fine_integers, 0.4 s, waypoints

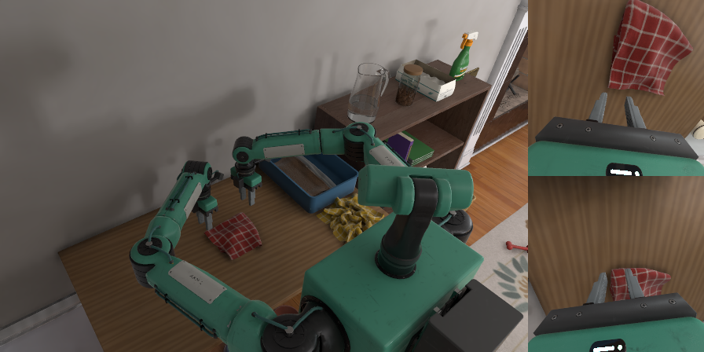R 693 -117 78, -11 0 -99, -99 -10 11, 34. L 686 65 76, -12 0 -99, -99 -7 12, 34. Base. Camera -177 554 1158, 57 -49 -66, -62 -78 4
69251,-11730,7801,22702,-20586,-1242,3417,68650,6458,7595,22405,-20808,-1400,3378,0,0,0

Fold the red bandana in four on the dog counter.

69038,-9973,6221,21630,-21520,-1477,3417,69393,1895,6121,21472,-21554,-1541,3378,1,4,1
